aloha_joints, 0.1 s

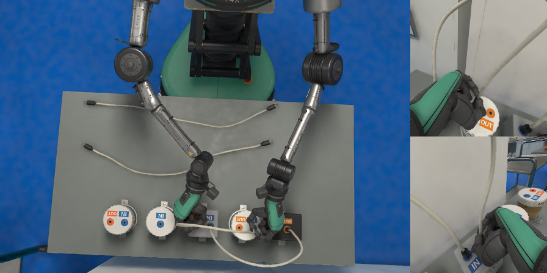R joints 77 13 -88 55 19 -56 141, 745 -66 119, 61 39 -69, 54 -84 0, 0, tips 19 38 104, 19 54 107, 6 44 72, -10 40 63, -21 39 57. L joints 54 15 -38 62 17 -45 84, 745 97 140, 43 -58 -69, -81 -59 -1, 0, tips 19 -37 106, 19 -56 107, 6 -44 69, -10 -40 61, -21 -39 55. Torso joints 283. Base. Camera 676 -68 1474, -15 1 -99, -5 100 2
[0.951, 0.257, -0.666, 1.087, 0.301, -0.782, 1.464, 0.00, 0.019, -0.037, 0.106, 0.019, -0.056, 0.107, 0.006, -0.044, 0.069, -0.010, -0.040, 0.061, -0.021, -0.039, 0.055, 1.335, 0.230, -1.530, 0.967, 0.327, -0.972, 2.464, 0.00, 0.019, 0.038, 0.104, 0.019, 0.054, 0.107, 0.006, 0.044, 0.072, -0.010, 0.040, 0.063, -0.021, 0.039, 0.057, 0.283, 0.000, 0.000, 0.000]

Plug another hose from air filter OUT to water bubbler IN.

[0.949, 0.241, -0.671, 1.037, 0.300, -0.752, 1.458, 0.00, 0.021, -0.059, 0.091, 0.024, -0.035, 0.092, 0.006, -0.043, 0.066, -0.010, -0.040, 0.058, -0.021, -0.040, 0.053, 1.319, 0.199, -1.534, 0.911, 0.324, -0.945, 2.463, 0.00, 0.021, 0.058, 0.091, 0.024, 0.033, 0.092, 0.006, 0.044, 0.069, -0.010, 0.040, 0.060, -0.020, 0.040, 0.054, 0.282, 0.000, 0.000, 0.000]
